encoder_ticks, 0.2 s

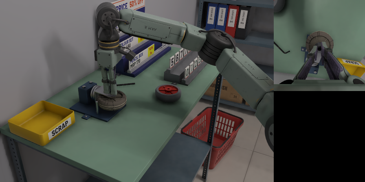R joints 68 105 -75 79 -78 107 -152, 728 -248 98, 0 -1 -100, 22 98 -1, 10. Torso joints 573. Base. Camera 562 602 559, 8 -87 -48, -100 -9 0
2817,3244,1189,2952,1164,3263,319,10,573,0,0,2048

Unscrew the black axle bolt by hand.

2816,3238,1197,2953,1157,3268,191,6,573,0,0,2048
